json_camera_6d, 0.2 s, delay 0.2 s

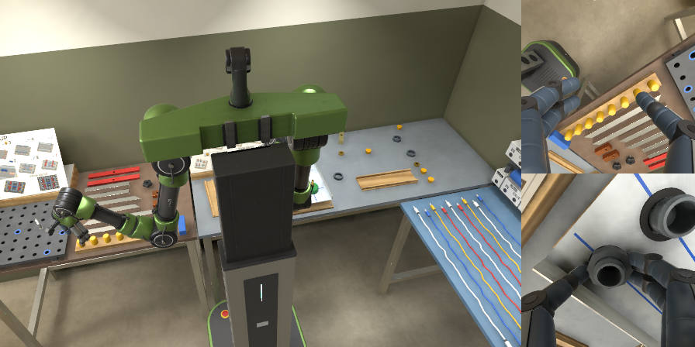R 21 -9 1991, 2 74 68, 90 28 -34, 40, tips 0 -29 145, 12 29 147, -12 28 146. L -691 234 1473, 2 74 68, -87 -32 37, 64, tips 0 41 145, 12 -40 146, -12 -40 146. Base. Camera 1423, -2 -73 -68
{"right": {"position": [0.021, -0.009, 1.991], "rotation": [0.438, -0.616, 0.654, 0.899, 0.283, -0.336], "gripper": 0.040, "thumb": [0.000, -0.029, 0.145], "index": [0.012, 0.029, 0.147], "middle": [-0.012, 0.028, 0.146]}, "left": {"position": [-0.691, 0.234, 1.473], "rotation": [-0.487, 0.599, -0.636, -0.873, -0.318, 0.369], "gripper": 0.064, "thumb": [0.000, 0.041, 0.145], "index": [0.012, -0.040, 0.146], "middle": [-0.012, -0.040, 0.146]}, "base": [0.000, 0.000, 0.000]}

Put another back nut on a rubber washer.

{"right": {"position": [0.024, -0.021, 1.979], "rotation": [0.438, -0.613, 0.658, 0.899, 0.276, -0.341], "gripper": 0.049, "thumb": [0.000, -0.034, 0.145], "index": [0.012, 0.034, 0.147], "middle": [-0.012, 0.033, 0.146]}, "left": {"position": [-0.691, 0.234, 1.474], "rotation": [-0.487, 0.599, -0.636, -0.873, -0.318, 0.369], "gripper": 0.064, "thumb": [0.000, 0.041, 0.145], "index": [0.012, -0.040, 0.147], "middle": [-0.012, -0.040, 0.146]}, "base": [0.000, 0.000, 0.000]}
